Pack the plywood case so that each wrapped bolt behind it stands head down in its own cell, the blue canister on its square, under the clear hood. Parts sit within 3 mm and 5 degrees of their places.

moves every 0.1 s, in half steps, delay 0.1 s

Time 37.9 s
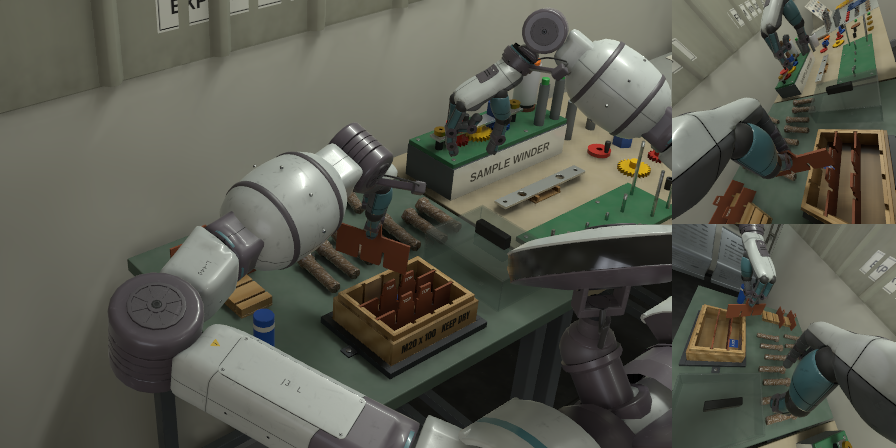C533 R572717655500600500401500485034t522521653i522595655m508555593e683714614 L529729605498599512473511404000t521453653i526435655m509444578e452692484

Re502496499 L570500497500540500500e510516534
L570502497500540500500e514516536
L567502499500538500500
L554512498500530500500
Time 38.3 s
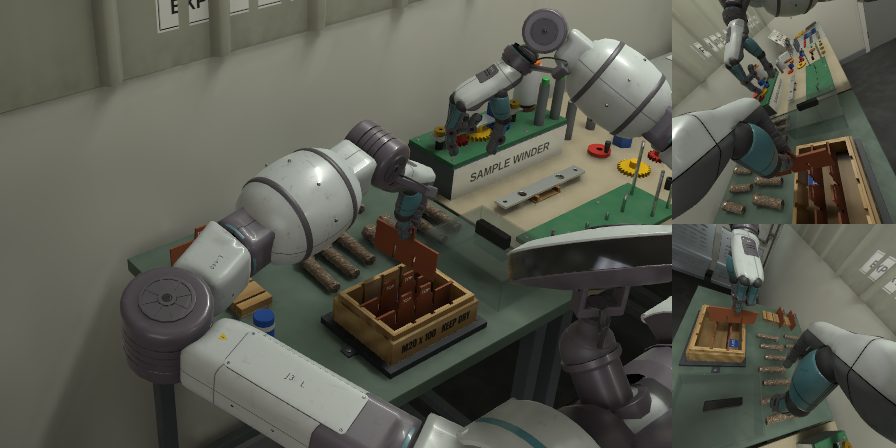C533 R572716655500600500401500485034t522521653i522595655m508555593e683714614 L544730604501599512446511417000t522453653i526435655m509444578e455694491

L536518500499520498500
L519516499499510498500t504485495
hold
hold
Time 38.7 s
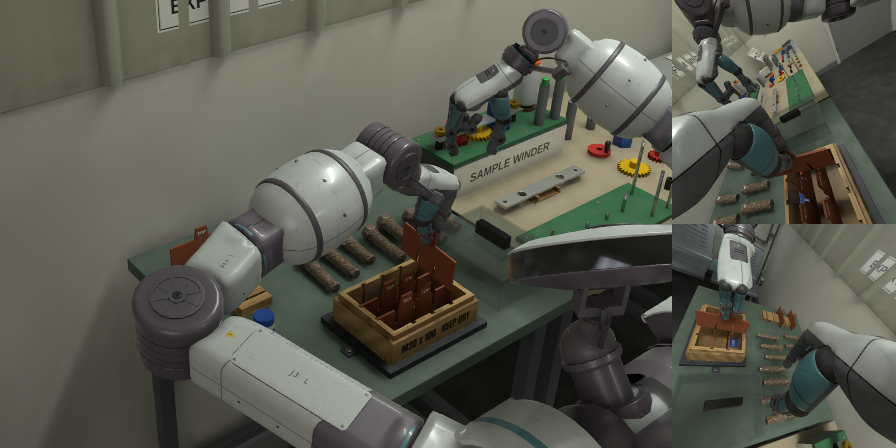C533 R572717655500600500401500485034t522521653i522595655m508555593e683714614 L550732604502599511436510424000t522453653i526435655m509444578e456698495

hold
L498506501502498499500
L498512501504496499500
L498518501504496499500
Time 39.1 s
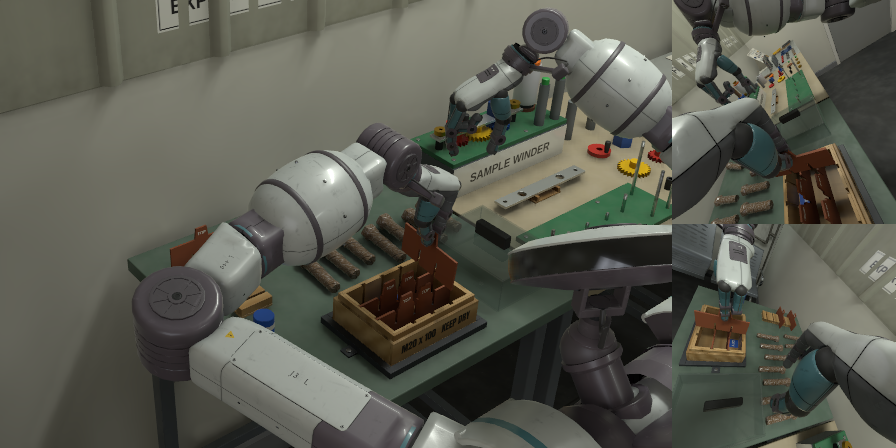C533 R572717655500600500401500485034t522521653i522595655m508555593e683714614 L550733604503599512437511424000t522453653i526435655m509444578e455698494

L500518500504494499500
L501516502
L501512502502496499500
L498514501502498499500e498504497
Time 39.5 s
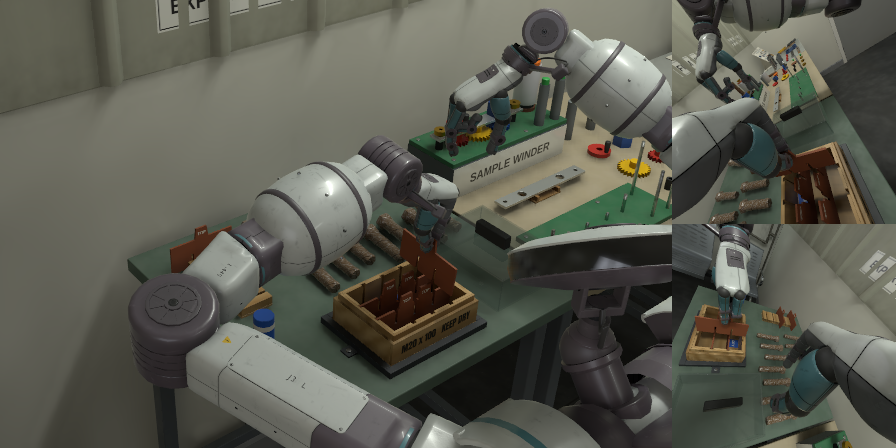C533 R572716655500600500401500485034t522521653i522595655m508555593e683714614 L550736605503599515439514422000t522453653i526435655m509444578e455700493

L500516500e498502497
L500514500
L500512500
L500512500
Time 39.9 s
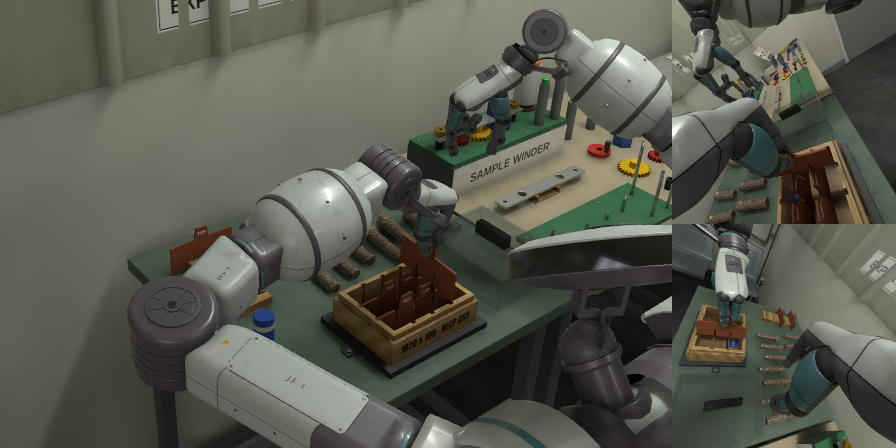C533 R572717655500600500401500485034t522521653i522595655m508555593e683714614 L550739605503599516440514421000t522453653i526435655m509444578e454701493

L500512500
L501510497
L504506495
L502506496
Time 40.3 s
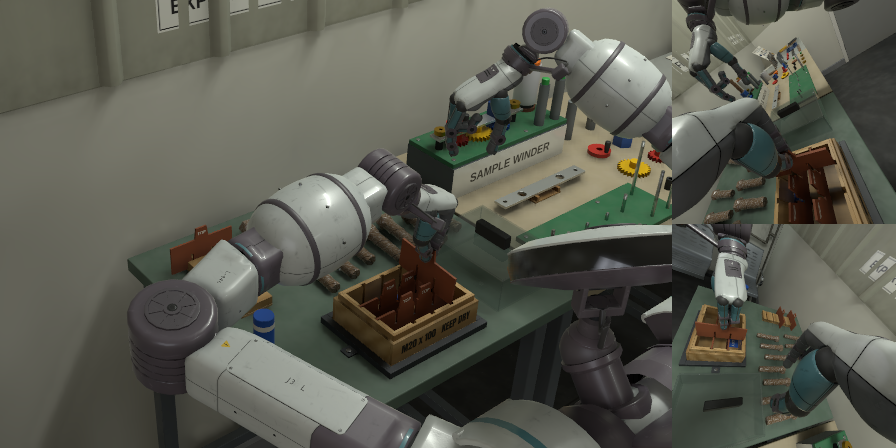C533 R572717655500600500401500485034t522521653i522595655m508555593e683714614 L550742604503599516440514421000t522453653i526435655m509444578e454702493

L502508499
L500512500
L500514500
hold
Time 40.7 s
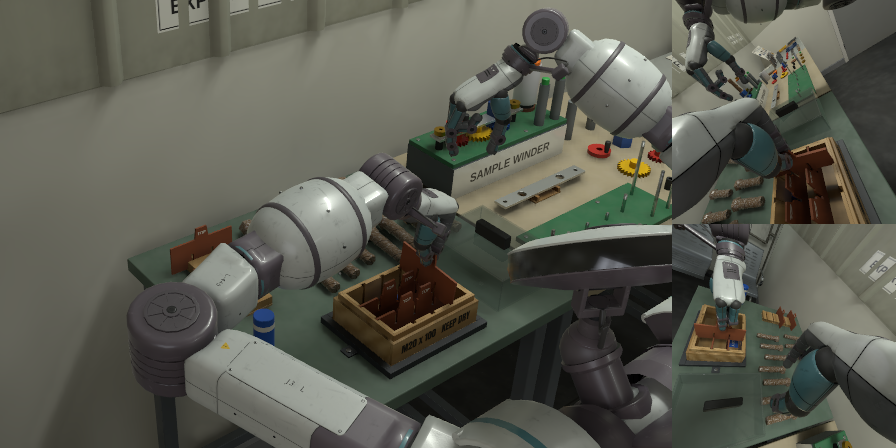C533 R572717655500600500401500485034t522521653i522595655m508555593e683714614 L551744604503599515440514421000t522453653i526435655m509444578e454703493

L500502500t505486495
hold
hold
L496506505496500498500
